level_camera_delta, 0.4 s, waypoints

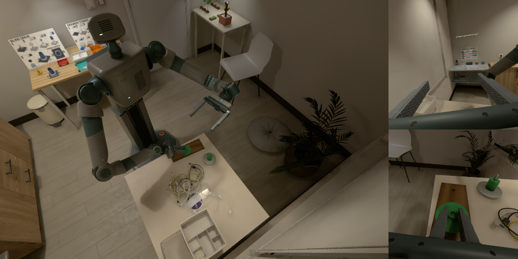R -97 1259 662, 76 57 31, 38 0 -92, 25. L 25 752 554, -66 10 -75, -75 -3 66, 128. Base. Camera 1290, -2 83 56, 100 2 0

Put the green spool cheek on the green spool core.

R525440490500502500475 B500500500
